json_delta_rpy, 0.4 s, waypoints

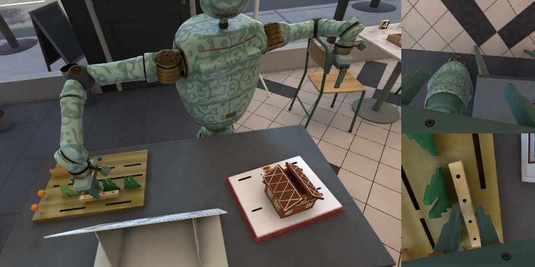R 254 -648 46, 0 0 -100, 95 -32 0, 25. L 298 433 200, 0 0 -100, 88 -48 0, 110. Base. Camera 869 -467 763, -67 28 -69, 45 89 -7

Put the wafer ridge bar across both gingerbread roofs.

{"right": {"position": {"x": -0.8, "y": 0.0, "z": -11.1}, "grip": 0.14}, "left": {"position": {"x": 0.2, "y": 0.0, "z": -0.1}}, "base": {"forward": -0.1, "left": 0.0, "turn_left": 0.0}}
